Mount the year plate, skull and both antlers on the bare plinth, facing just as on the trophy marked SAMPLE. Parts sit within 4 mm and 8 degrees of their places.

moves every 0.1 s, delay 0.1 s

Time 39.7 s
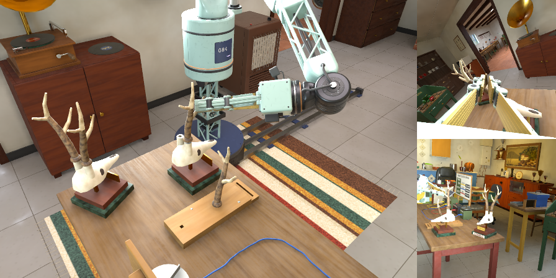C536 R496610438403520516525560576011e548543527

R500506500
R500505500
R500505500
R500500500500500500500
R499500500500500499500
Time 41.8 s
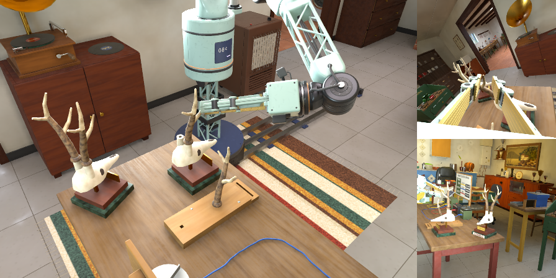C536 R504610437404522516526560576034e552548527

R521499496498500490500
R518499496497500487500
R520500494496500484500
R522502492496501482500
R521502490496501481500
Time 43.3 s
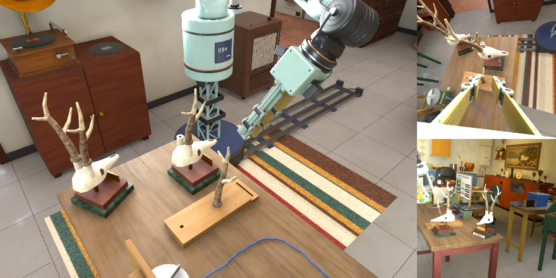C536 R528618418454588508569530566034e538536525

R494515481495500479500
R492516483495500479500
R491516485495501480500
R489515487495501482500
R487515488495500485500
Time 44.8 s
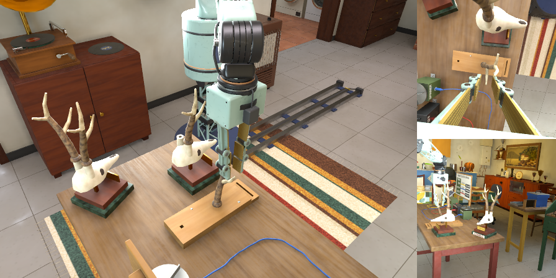C536 R515637405499600498577502563034e510531522

hold
R499509501
R498520502500500500493
R498529502
R499528501
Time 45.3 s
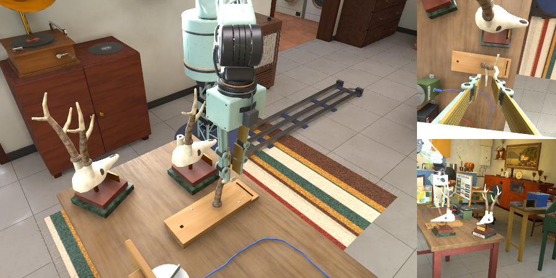C536 R515643405499600498577502563034e510533522

R499521500
R499515500
R500507500
hold
hold
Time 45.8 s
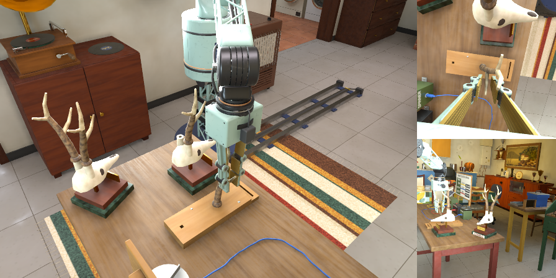C536 R514651406499600498577502563027e510537521

R500499500499501500473
hold
hold
hold
R500501500
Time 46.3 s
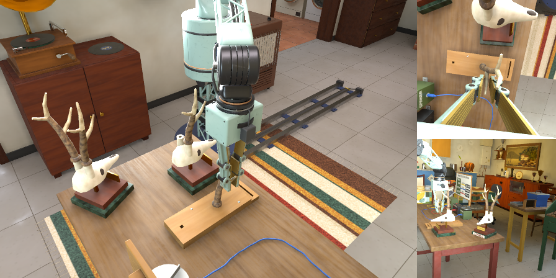C536 R514651405499600497578503563011e510535522

hold
hold
R501501501501500500500
hold
hold
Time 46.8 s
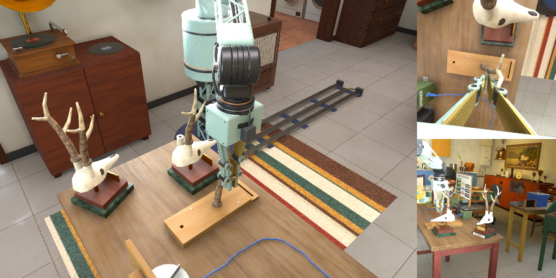C536 R514651405498600497577503563009e510536522

hold
R500492501
R501482501
R502471502500499500500
R504467504500497500500
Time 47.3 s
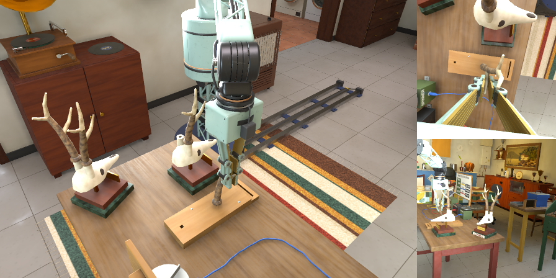C536 R515645406498600497577503564009e510531522

R506471507501493500500
R509474512502488500500
R512473516502484500500
R512471519502483500500
R510469521502482499500
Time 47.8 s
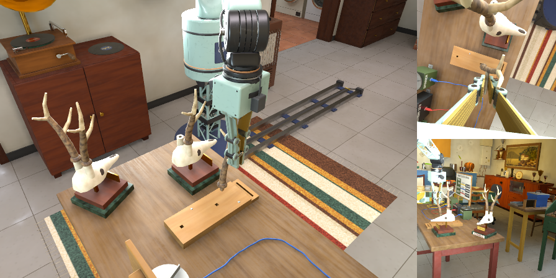C536 R520630412499600497561503579009e513513528

R507470523502481499500
R505471525502481499500
R502472527502482499500
R499474528503482500500
R495475529503481500500
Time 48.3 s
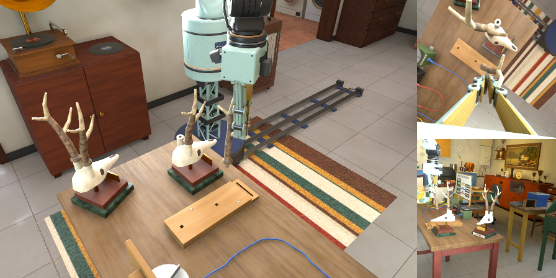C536 R521616425500600497531502595009e513490538

R492478530503481500500
R488480531503481499500
R484482530503482499500
R481484529503482500500
R478486528503481500500
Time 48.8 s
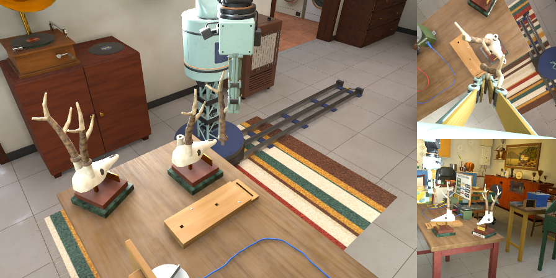C536 R515606441502600499497501600009e508472549

R475488526503481500500
R471490524502481500500
R468492521502482500500
R466494517502482500500
R464495512502482501500
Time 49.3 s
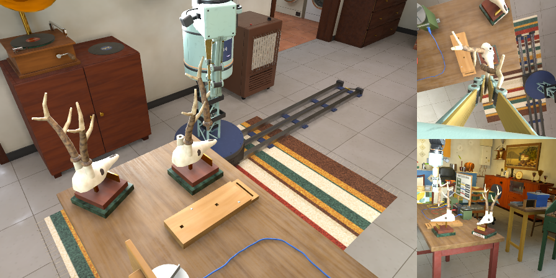C536 R500601452502600501464500593009e500462556

R464497507502481501500
R464498501502482501500
R467500495502484501500
R472501492501486501500
R480506491500489501500
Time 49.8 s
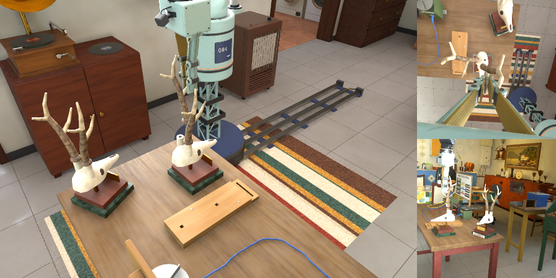C536 R483600452502600504437498578009e491465555

R486509493500492501500
R492512496
R497511499
R500506501499500500500
hold
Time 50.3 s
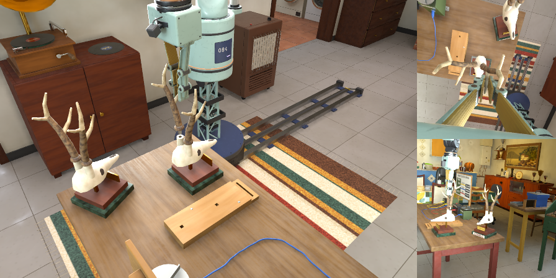C536 R479605450501600505431497573009e489469552

hold
hold
hold
hold
R500502499499498501500
R500504499499497501500
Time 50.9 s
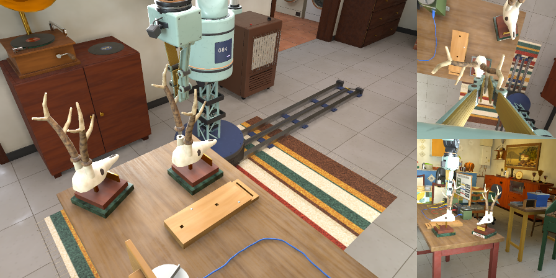C536 R479606450501600504431498572009e489468552

R500505499499498501500
R500505500
R500506500
R500506501499500500500
R499505501
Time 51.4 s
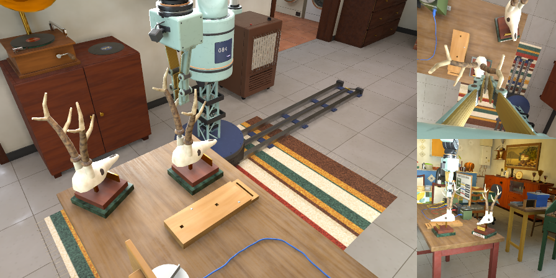C536 R479609450500600503429498571009e489469552

R498504502498500499500
R498504502
R498504503498500498500
R498504503498500499500
R498504503498500499500
